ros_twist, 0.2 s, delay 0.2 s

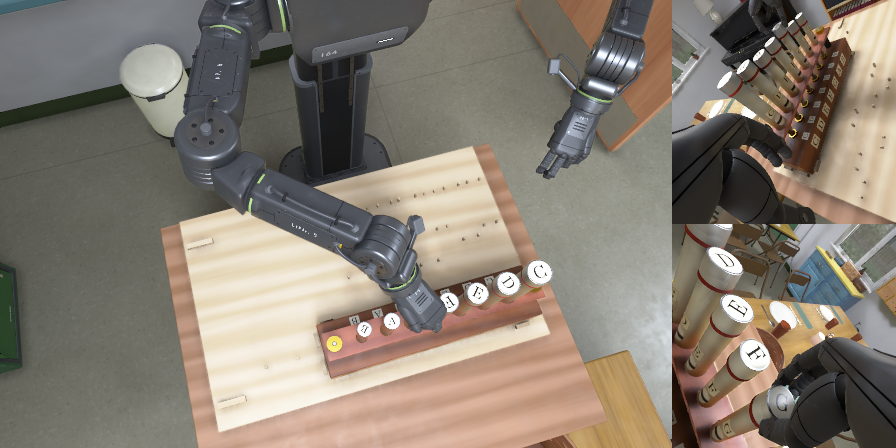R 652 -47 280, 1 0 -100, 86 50 1, 22, tips 13 20 104, 19 56 105, 3 53 105, -9 36 47, -18 35 42. L 446 273 284, 0 0 -100, -80 61 0, 47, tips 13 -9 104, 20 -69 105, 6 -69 105, -9 -34 55, -18 -32 50. Base. Camera 753 -219 1133, -32 8 -94, 27 96 -1

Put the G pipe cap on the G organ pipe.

right_twist: {linear: {x: 0.007, y: 0.003, z: -0.039}, angular: {x: 0.02, y: 0.03, z: 0.00}}
right_gripper: {position: 0.007}
right_thumb: {thumb_x: 0.000, thumb_y: 0.000, thumb_z: 0.000}
right_index: {index_x: 0.000, index_y: 0.000, index_z: 0.000}
right_middle: {middle_x: 0.000, middle_y: 0.000, middle_z: 0.000}
right_ring: {ring_x: 0.000, ring_y: 0.000, ring_z: 0.000}
right_little: {little_x: 0.000, little_y: 0.000, little_z: 0.000}
left_twist: {linear: {x: 0.002, y: 0.000, z: -0.001}, angular: {x: 0.00, y: 0.00, z: 0.00}}
left_gripper: {position: 0.048}
left_thumb: {thumb_x: 0.000, thumb_y: 0.000, thumb_z: 0.000}
left_index: {index_x: 0.000, index_y: 0.000, index_z: 0.000}
left_middle: {middle_x: 0.000, middle_y: 0.000, middle_z: 0.000}
left_ring: {ring_x: 0.000, ring_y: 0.000, ring_z: 0.000}
left_little: {little_x: 0.000, little_y: 0.000, little_z: 0.000}
cmd_vel: {linear: {x: 0.000, y: 0.000}, angular: {z: 0.00}}
